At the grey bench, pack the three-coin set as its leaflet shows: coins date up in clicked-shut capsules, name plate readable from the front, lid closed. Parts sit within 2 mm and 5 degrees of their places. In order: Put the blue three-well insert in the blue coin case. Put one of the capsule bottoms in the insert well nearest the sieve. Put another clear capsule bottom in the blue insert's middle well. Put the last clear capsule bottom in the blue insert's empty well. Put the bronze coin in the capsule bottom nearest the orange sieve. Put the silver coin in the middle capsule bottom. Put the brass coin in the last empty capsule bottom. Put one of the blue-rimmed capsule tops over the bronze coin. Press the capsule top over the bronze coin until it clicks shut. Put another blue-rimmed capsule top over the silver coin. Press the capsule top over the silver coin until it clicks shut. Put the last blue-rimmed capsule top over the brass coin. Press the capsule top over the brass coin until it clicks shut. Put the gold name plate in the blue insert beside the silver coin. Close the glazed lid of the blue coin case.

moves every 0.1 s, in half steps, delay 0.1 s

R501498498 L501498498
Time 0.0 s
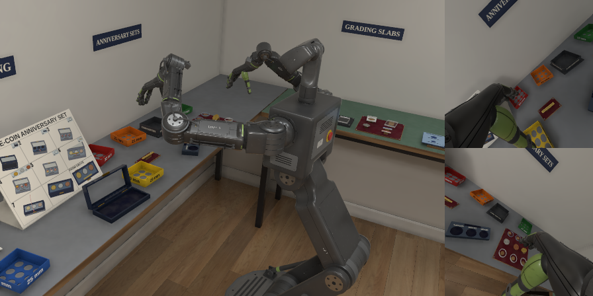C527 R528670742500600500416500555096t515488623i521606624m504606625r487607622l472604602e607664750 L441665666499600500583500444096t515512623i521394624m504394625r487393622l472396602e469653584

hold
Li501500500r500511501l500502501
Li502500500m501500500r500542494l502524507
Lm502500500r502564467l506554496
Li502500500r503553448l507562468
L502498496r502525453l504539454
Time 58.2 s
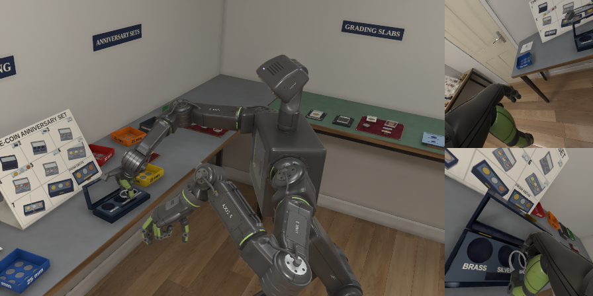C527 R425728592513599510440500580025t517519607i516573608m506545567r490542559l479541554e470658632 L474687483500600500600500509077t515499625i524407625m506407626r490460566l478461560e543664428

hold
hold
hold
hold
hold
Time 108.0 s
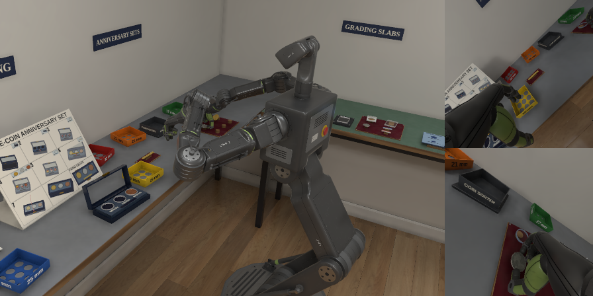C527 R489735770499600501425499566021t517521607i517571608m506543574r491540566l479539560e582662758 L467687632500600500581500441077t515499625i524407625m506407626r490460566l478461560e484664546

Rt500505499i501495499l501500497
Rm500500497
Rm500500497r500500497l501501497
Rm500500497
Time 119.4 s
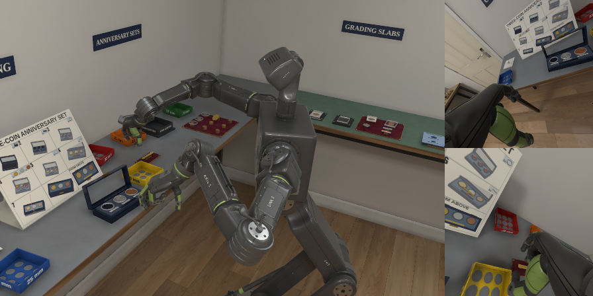C527 R421705657505600506432499573027t517518606i516576607m506544574r490540566l479539559e491647684 L464687525500600500600500493077t515499625i524407625m506407626r490460566l478461560e526665457

B500437430
B500435427
B501434427
B501436428
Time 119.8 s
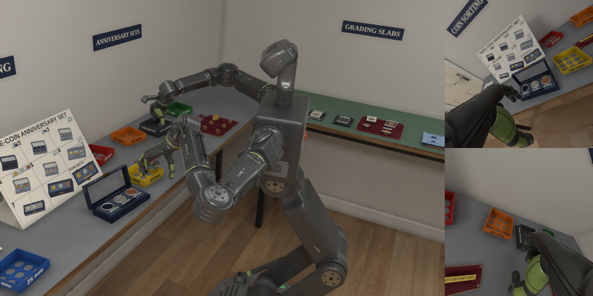C527 R441704712506600505449499586027t517518606i516576607m506544574r490540566l479539559e514646723 L456687574500600500596500472077t515499625i524407625m506407625r490460566l478461560e504664493

B501439432
B500444437
B501450444
B501458453
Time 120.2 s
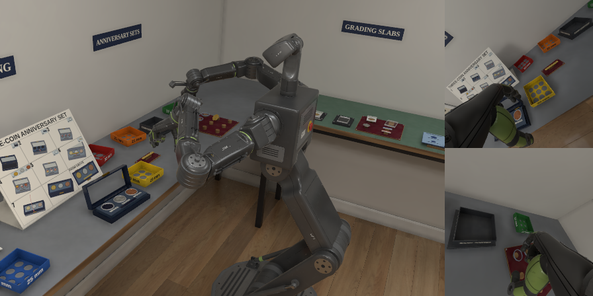C527 R470705760507600503466500594027t517518606i516576607m506544574r490540566l479539559e545646757 L458687622500600499589500454077t515499625i524407625m506407625r490460566l478461560e488664533

B501466462
B501476473
B501486484
hold
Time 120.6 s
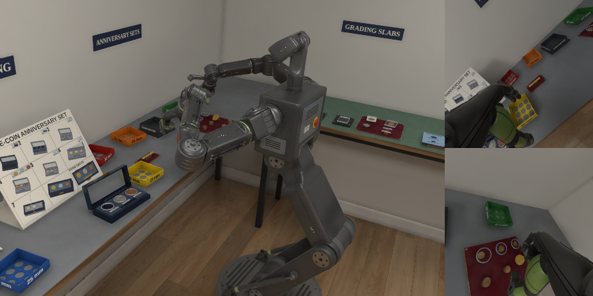C527 R490704782507600502476500597027t517518606i516576607m506544574r490540566l479539559e566646773 L463686646500600499584500445077t515499625i524407625m506407625r490460566l478461560e483664558

hold
hold
hold
hold
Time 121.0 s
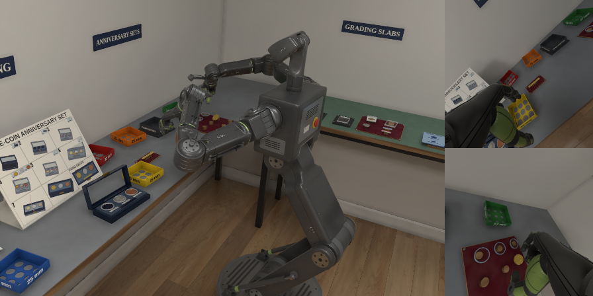C527 R489704781507600503477499597027t517518606i516576607m506544574r490540566l479539559e567646774 L462687646500600500583500445077t515499625i524407625m506407625r490460566l478461560e483664560

hold
hold
hold
hold
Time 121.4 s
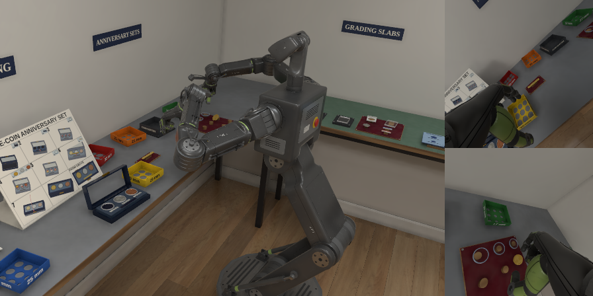C527 R490704782507600502477499597027t517518606i516576607m506544574r490540566l479539559e567647774 L463687647500600500583500445077t515499625i524407625m506407626r490460566l478461560e483664560

R514512518499496502500
R529530541499492502500
R544548561500484504500
R550556571498474508500
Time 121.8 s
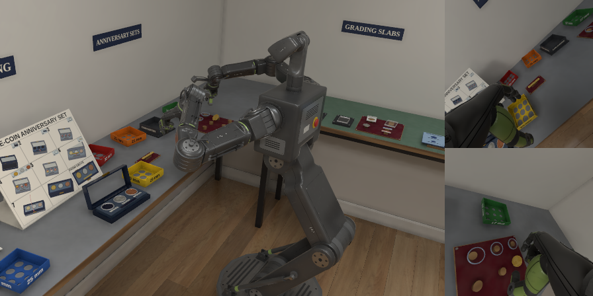C527 R493709787506600502473499596027t517518606i516576607m506544574r490540566l479539559e571648776 L462687646500600500583500445077t515499625i524407625m506407625r490460566l478461560e483664560

R553560574497470510500
R547560567497474510500
R530556543499484506500
R512546517
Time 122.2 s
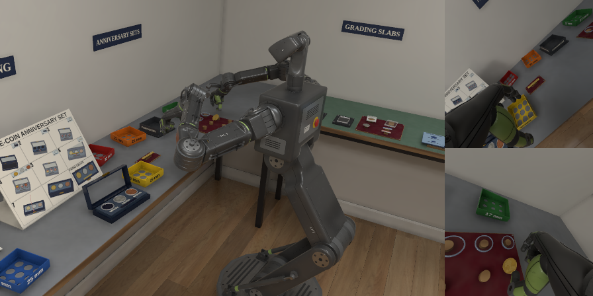C527 R503722802500600501455499589027t516518606i516576607m506544574r490540566l479539559e588655782 L463687647500600500583500445077t515499625i524407625m506407626r490460566l478461560e483664560

R502532501500498500500
R501518498
R501508498
hold
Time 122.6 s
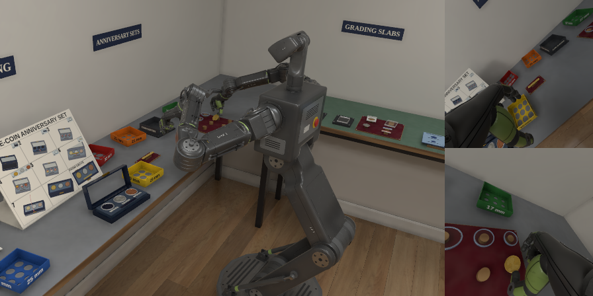C527 R503729803500600501453499588027t516518606i516576607m506544574r490540566l479539559e590658782 L462687646500600500583500445077t515499625i524407625m506407626r490460566l478461560e483664560

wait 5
R501496498
hold
hold
hold
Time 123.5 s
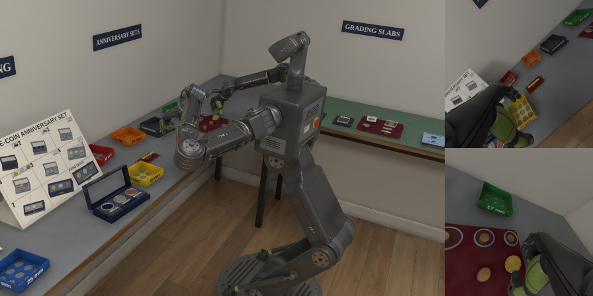C527 R503729803500600501453499588027t516518606i516576607m506544574r490540566l479539559e590658782 L463687646500600500583500445077t515499625i524407625m506407625r490460566l478461560e483664560

R502516501500498500500
R502532501
R502538501500498500500
R502532501
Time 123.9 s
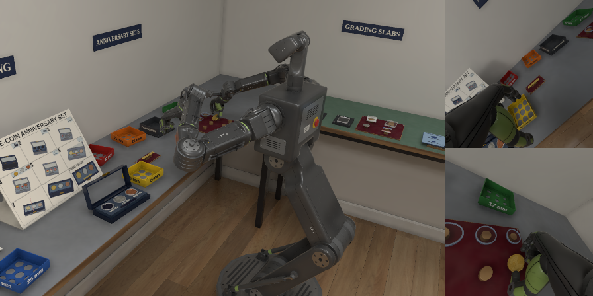C527 R503733803500600501453499588027t516518606i516576607m506544574r490540566l479539559e589660782 L463687646500600500583500445077t515499625i524407625m506407626r490460566l478461560e483664560

R503526499
R503516499
R503508499502500501500
R503506499
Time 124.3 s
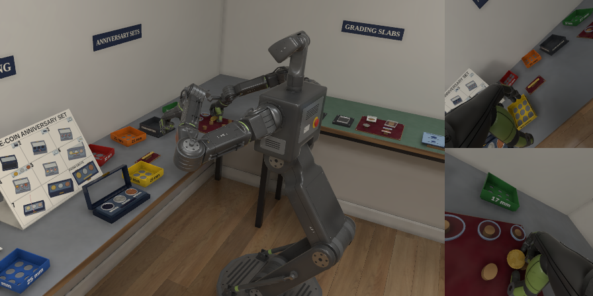C527 R503738803500600501452499588027t516518606i516576607m506544574r490540566l479539559e588662781 L463687647500600500583500445077t515499625i524407625m506407625r490460566l478461560e483664560

hold
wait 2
R503506499
hold
Rt500499501
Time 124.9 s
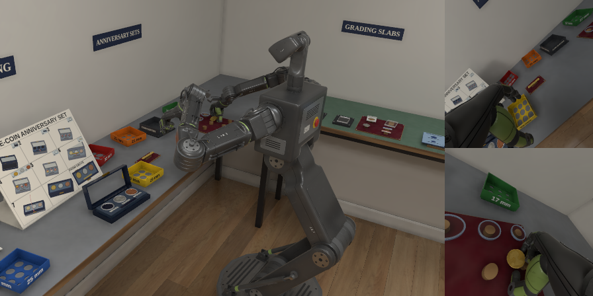C527 R503738803499600501452498588027t516518606i516576607m506544574r490540566l479539559e588663781 L463687646500600500583500445077t515499625i524407625m506407625r490460566l478461560e482664560

hold
Rt500498501
hold
R503504499
R503490499
R504476500
R503474499
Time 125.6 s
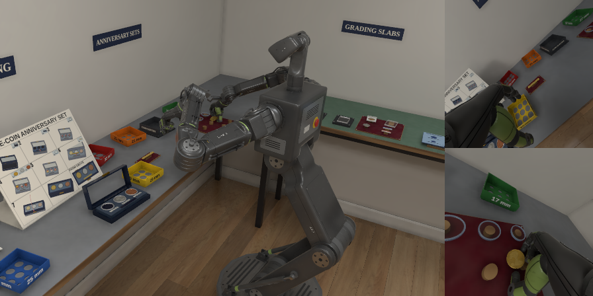C527 R503737803500600501452499588028t516517607i516576607m506544574r490540566l479539559e588662781 L462687647500600500583500445077t515499625i524407625m506407625r490460566l478461560e482664560

R503484499t500501499
hold
hold
Rt501505500i501495500
hold
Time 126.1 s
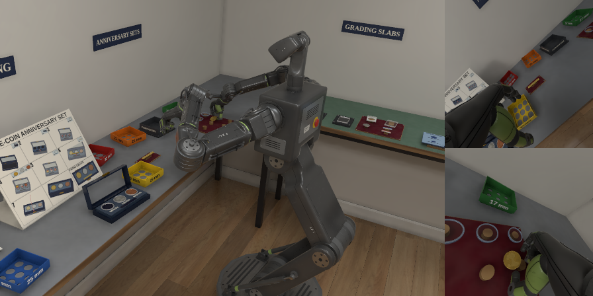C527 R503735803499600501452498588027t516517606i516576607m506544574r490540566l479539559e589661781 L463687646500600500583500445077t515499625i524407625m506407626r490460566l478461560e483664560

Ri500495500
Rt500502500i500495500
Rt500502500i500496500
hold
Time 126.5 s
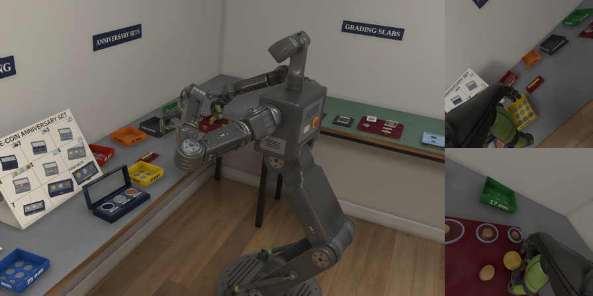C527 R503735803499600502452498588020t517522607i517570607m506544574r490540566l479539559e589661781 L463687647500600500583500445077t515499625i524407625m506407625r490460566l478461560e483664560

Rt500503500
hold
Rt500501499i500497499m500500499
Rt501502500i500499500m500500501
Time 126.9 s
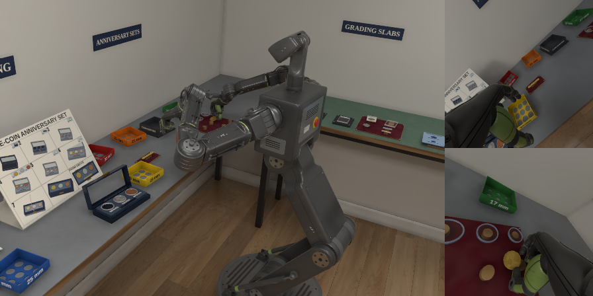C527 R503735803499600501452498588016t517525607i517568607m506544574r490540566l479539559e589661781 L463687646500600500583500445077t515499625i524407625m506407625r490460566l478461560e483664560

Rt500501499i500498499m500500499
Rt501501501i500501501m500500501
Rt500501500
hold
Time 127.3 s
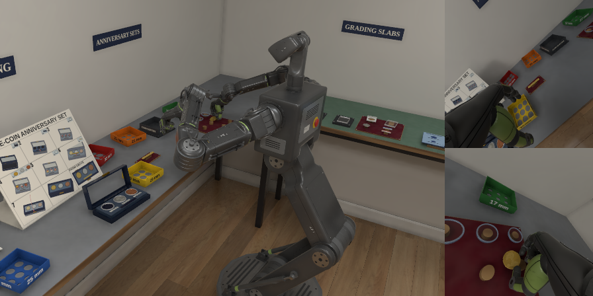C527 R503735803499600501452498588013t517527606i517566607m506544573r490540566l479539559e589661781 L463687646500600500583500445077t515499625i524407625m506407626r490460566l478461560e483664560

hold
hold
R501498498
R500498496
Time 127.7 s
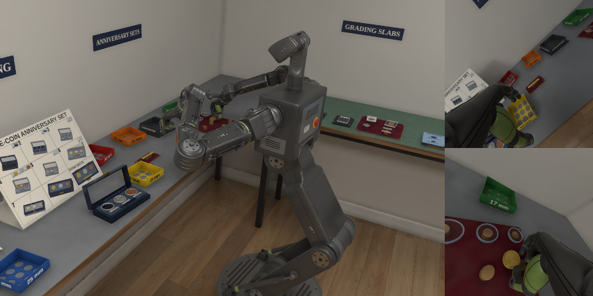C527 R503735803499600501452498588013t517527606i517567608m506544574r490540566l479539559e589661781 L463687646500600500583500445077t515499625i524407625m506407626r490460566l478461560e483664560

R498498495
R498498495
R499498497
hold
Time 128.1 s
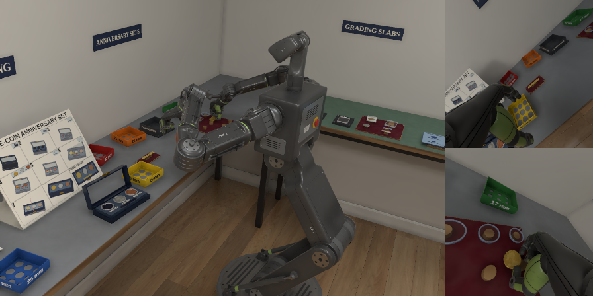C527 R502735802499600502452498588013t517527606i517567608m506544574r490540566l479539559e588661781 L463687646500600500583500445077t515499625i524407625m506407625r490460566l478461560e483664560

hold
R501498498500502500500
R499498497500504500500
R497498496500504500500
R497500496500504500500
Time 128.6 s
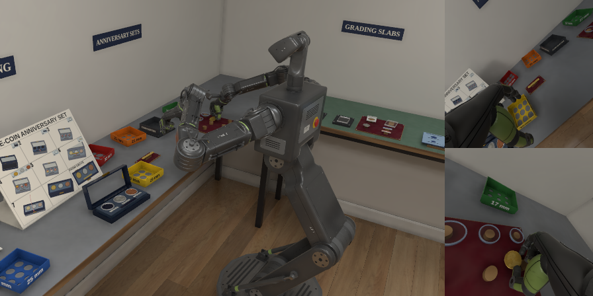C527 R502735802499600501453498588013t517527606i517567608m506544574r490540566l479539559e587661781 L463687647500600500583500445077t515499625i524407625m506407625r490460566l478461560e483664560

R499500497500504500500
R503500499500506500500
R505504503500508500500
R509508504500508500500t500499500
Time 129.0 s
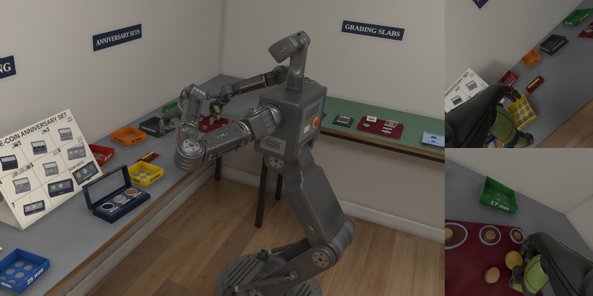C527 R501735802500600501456499590013t517527606i517567608m506544574r490540566l479539559e586661781 L463687646500600500583500445077t515499625i524407625m506407626r490460566l478461560e483664560

R510512503500506500500
R508514502500506500500
R506516501t499499501
R506518501t499501501
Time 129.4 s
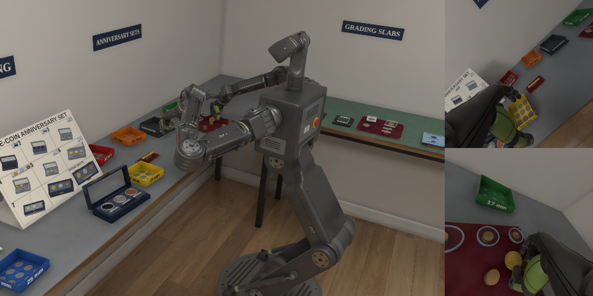C527 R502735802499600502461498592013t518527605i518567607m506544574r490540566l479539559e586662781 L463687646500600500583500445077t515499625i524407625m506407625r490460566l478461560e483664560

R505516498498506499500t500502500i500499500m500500499
R497500496500512500500t501505499i501495498m500500497r500500497l500500497
R496498494500514500500
R496496494500514500500t500502500i500497500m500500497
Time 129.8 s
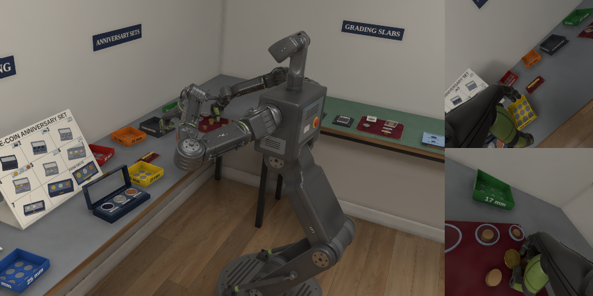C527 R502738802500600501466499594011t517529605i518566607m506544573r490540565l479539559e584663780 L463687647500600500583500445077t515499625i524407625m506407625r490460566l478461560e482664560

R497496496500516500500m500500497r500500497l501501498
R495498496500516500500t500501500m500500497l501501498
R499498497500510500500t500498501i500502501m500500502r500500502l500500502
Rm500500505r500499503l500500502
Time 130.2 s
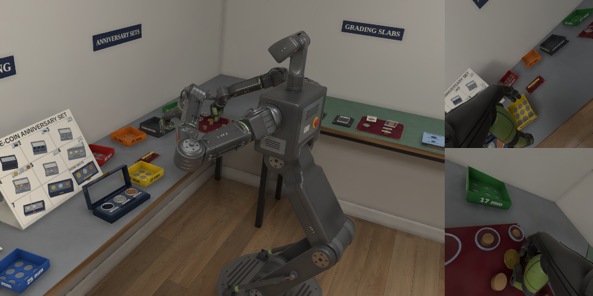C527 R501738801500600501476499597007t517531605i518563607m506544569r491540561l479540555e580664779 L463687646500600500583500445077t515499625i524407625m506407625r490460566l478461560e483664560

R504494500t500498501
R504490500i499501501r500500502l500500502
R504482502
R502474501500502500500t499495500i499505500
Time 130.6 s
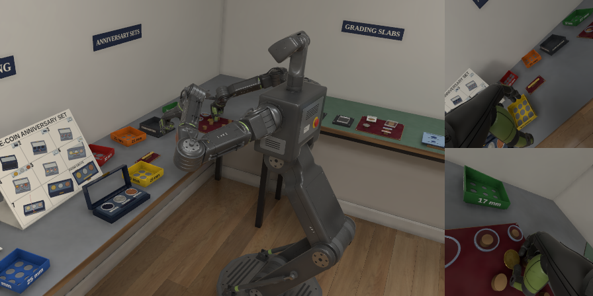C527 R501737801500600501478499597010t517529606i518565608m506544574r491539564l479540558e580663779 L463687646500600500583500445077t515499625i524407625m506407625r490460566l478461560e483664560

R495470497500510500500r499500501l500499501
R487470494499518502500t500495500
R484474492499522502500t499493500i499506499
R486480493500522500500
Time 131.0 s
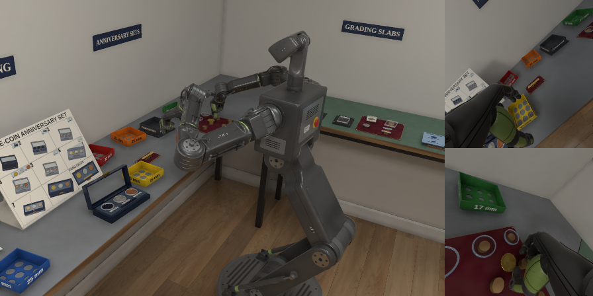C527 R500732801500600501484499599017t517525606i517569608m506544574r490540566l479539559e578661779 L463687646500600500583500445077t515499625i524407625m506407625r490460566l478461560e483664560

R491490496501514498500
R498496499t500499500
R504498500500502500500
R504498500
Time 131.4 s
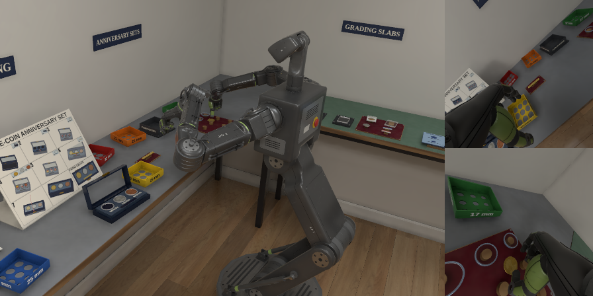C527 R497729800500600501495499600025t516519606i516574607m506544574r490540566l478539560e574661777 L462687646500600500583500445077t515499625i524407625m506407625r490460566l478461560e483664560

R503498499500502500500t500498500i500502500
R501500498500514500500e481498493
R502502496500528500500
R502502496500536500500
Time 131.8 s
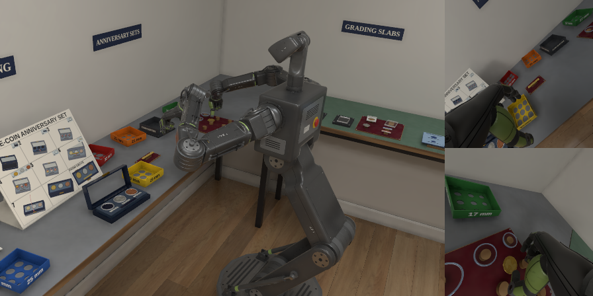C527 R498729800500600501500499600026t516518606i516576607m506544574r490540566l478539560e572661777 L463687646500600500583500445077t515499625i524407625m506407626r490460566l478461560e483664560

R504500497499538502500
R504500497500538500500
R504500497500538500500
R502502496500536500500
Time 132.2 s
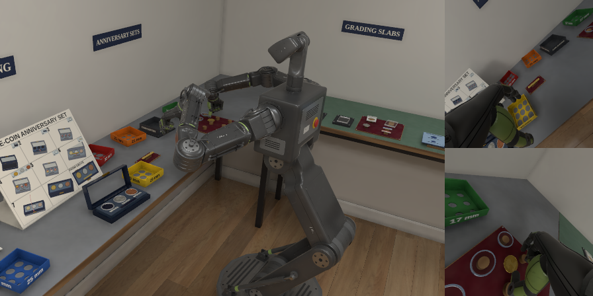C527 R498730799500600501527499596027t516518606i516576607m506544574r490540566l478539560e566662774 L462687646500600500583500445077t515499625i524407625m506407625r490460566l478461560e482665560

R502502496500532500500
R503500499500520500500
hold
hold
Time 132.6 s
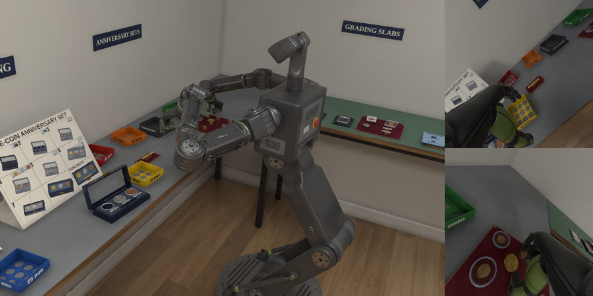C527 R497731799501600501548499588027t516518606i516576607m506544574r490540566l478539560e560664770 L462687646500600500583500445077t515499625i524407625m506407625r490460566l478461560e482665560

R503498499
hold
hold
R501506503t500501500i500499500
R499516506502498501500
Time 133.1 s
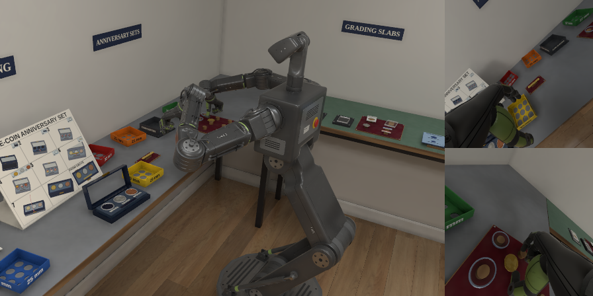C527 R498731799501600501548499588027t516518606i516576607m506544574r490540566l478539560e560664770 L462687646500600500583500445077t515499625i524407625m506407625r490460566l478461560e482665560

R502524505
R504524502
R503522499
R503516499
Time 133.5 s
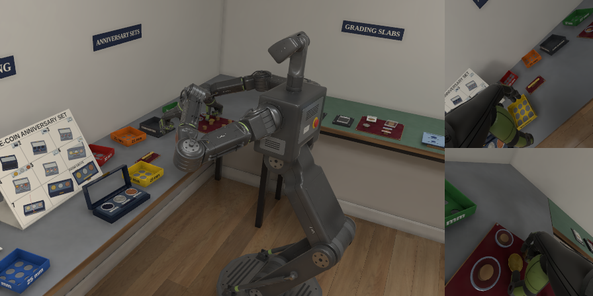C527 R497736800500600502547498588026t516518606i516575607m506544574r490540566l478539560e559666769 L462687646500600500583500445077t515499625i524407625m506407626r490460566l478461560e482665560

R502510501
R502504501
hold
hold
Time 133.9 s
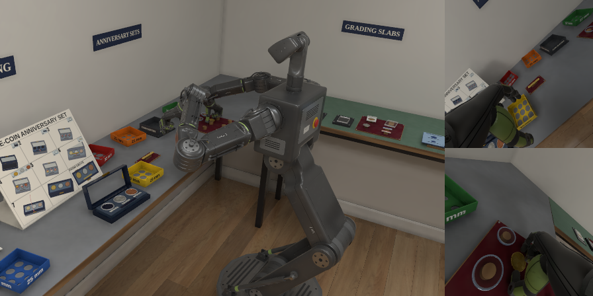C527 R497738800500600502547498588026t516519606i516575607m506544574r490540566l478539560e559668769 L462687646500600500583500445077t515499625i524407625m506407625r490460566l478461560e482665560

Rt500504500i500495500
hold
Rt501504500
Ri501496501
Rt500499500i500499500
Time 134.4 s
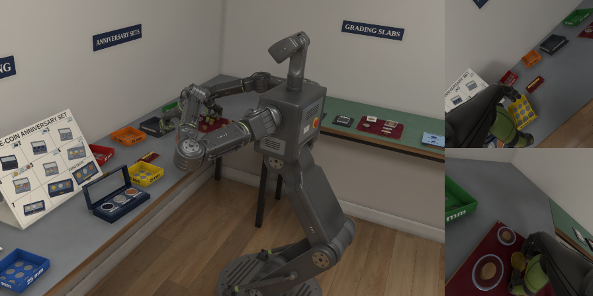C527 R497738800500600502547498588021t516522607i517572607m506544574r490540566l478539560e559668769 L462687646500600500583500445077t515499625i524407625m506407625r490460566l478461560e482665560

Rt500502499i501496499m500500497r500501498l501500498
Rr500500497
Rt500505498i501495498m500500497l501501497
Rm500500497r500500497
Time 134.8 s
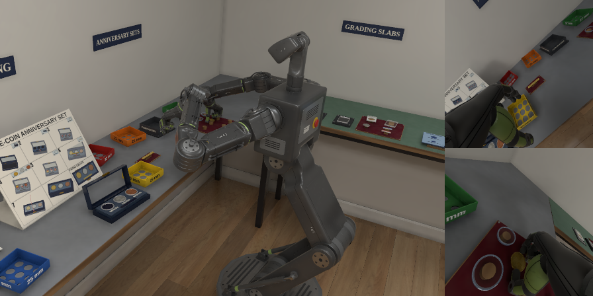C527 R497738800500600502547498588021t517521607i517571608m506544572r490540564l479539558e559668769 L462687646500600500583500445077t515499625i524407625m506407625r490460566l478461560e482665560

Rm500500497r500500497l501500497
Ri501494498m500500497l500500498
Rm500500497r500500497l500500498
Rm500500497r500501497l500500498
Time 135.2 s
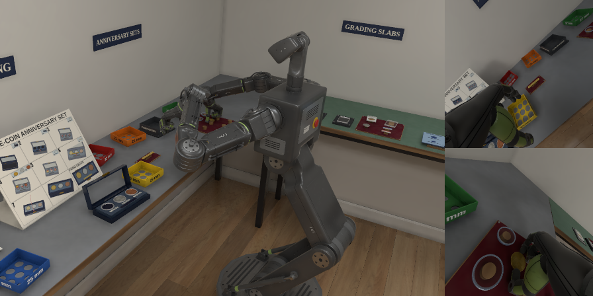C527 R497738799500600502547498588021t517521607i517571608m506544568r490540561l479540555e559668769 L462687646500600500583500445077t515499625i524407625m506407626r490460566l478461560e482665560

hold
R504500502m500500497r500501498l500501498
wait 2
Rm500501498r500501499l500501499
hold
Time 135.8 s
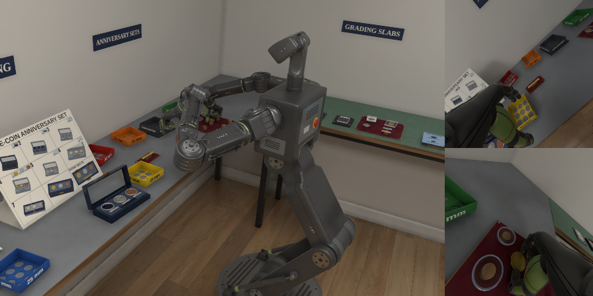C527 R497738800500600502547498588021t517521607i517571608m506544564r490541558l478541552e559668769 L462687646500600500583500445077t515499625i524407625m506407625r490460566l478461560e482665560

R502498501
R502492501r500501499
R503484499
R501476498
R503474499
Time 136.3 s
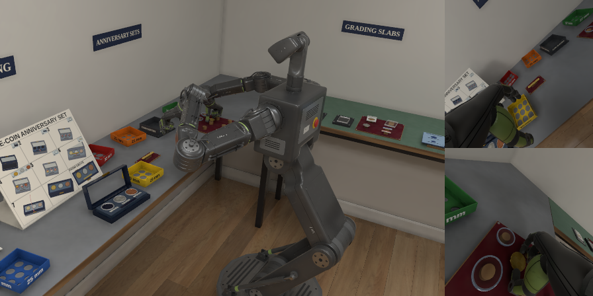C527 R497737800501600502547498588021t517521607i517571608m506545562r490542556l478542551e559667769 L462687646500600500583500445077t515499625i524407625m506407626r490460566l478461560e482665560

R506478501
R514484507
R523488513
R532494517
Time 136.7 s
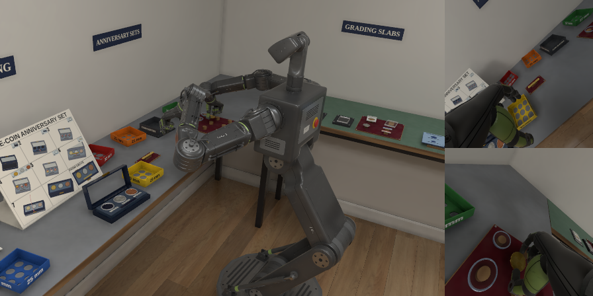C527 R498733800500600502547498588021t517521607i517571608m506545562r490542556l478542551e561665770 L462687646500600500583500445077t515499625i524407625m506407625r490460566l478461560e482665560

R536502517
R532508516
R522508510
R511506505
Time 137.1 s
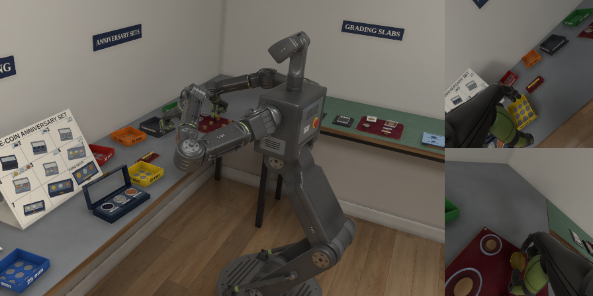C527 R505733804500600502547498588021t517521607i517571608m506545562r490542556l478542551e567664774 L463687646500600500583500445077t515499625i524407625m506407625r490460566l478461560e482665560

R505504503
R504502502
R502500501
R503500499
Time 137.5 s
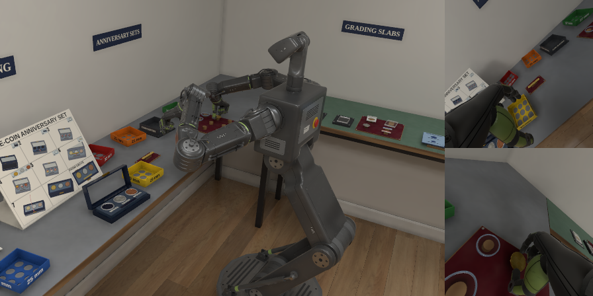C527 R506735805500600502547498588021t517521607i517571608m506545562r490542556l478542551e568665774 L462687646500600500583500445077t515499625i524407625m506407625r490460566l478461560e482665560

hold
hold
hold
Rt500502499i500497499
Rt501500500i500499500
